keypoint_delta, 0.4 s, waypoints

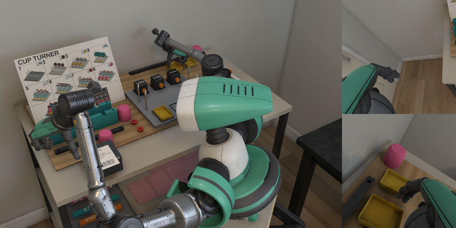R 19 1014 1769, -8 98 16, 86 -2 51, 69, tips 15 4 124, 23 88 125, 6 89 125, -10 40 66, -21 39 59. L -307 696 760, 0 100 0, 92 0 -38, 96, tips 15 12 123, 24 -105 124, 6 -106 125, -10 -40 66, -21 -39 59. Base. Camera 1064, 0 61 80, 100 1 0

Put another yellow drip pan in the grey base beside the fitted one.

R501520500495500497503500502t500499500i500502500m500502500r500500501l500499500 L500500500t500500500i500500500m500500500l499500500 B500500500
